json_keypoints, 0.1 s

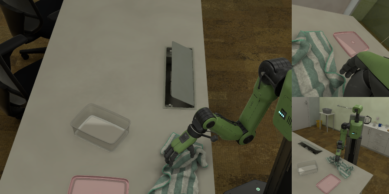R 466 -162 84, -2 0 -100, 100 -3 -2, 88, tips 15 -5 124, 21 98 125, 4 98 125, -12 99 122. Camera 1095 778 1530, -32 -65 -70, -90 43 2
{"arm": {"points": [468.7, -162.2, 204.4, 412.0, -160.4, 85.6, 520.1, -163.9, 83.3], "thumb": [14.9, -4.8, 124.2], "index": [21.0, 98.3, 125.3], "middle": [4.0, 98.5, 125.3], "ring": [-12.4, 99.1, 121.6]}}

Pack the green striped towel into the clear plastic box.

{"arm": {"points": [469.5, -161.9, 174.7, 412.0, -161.0, 56.4, 519.7, -163.5, 53.2], "thumb": [15.1, -4.4, 124.7], "index": [21.0, 98.1, 126.0], "middle": [4.0, 98.4, 125.3], "ring": [-12.4, 99.0, 121.7]}}
